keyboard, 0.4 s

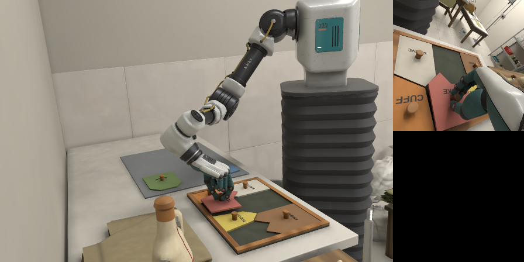R 39 441 925, 9 100 -2, 96 -9 -25, 8, tips 16 33 124, 24 56 125, 7 54 125, -10 42 60, -21 40 55. Base. Camera 483, -2 25 97, 100 8 0

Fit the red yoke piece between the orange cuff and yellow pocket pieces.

> d1 f2 s1 q2 x8
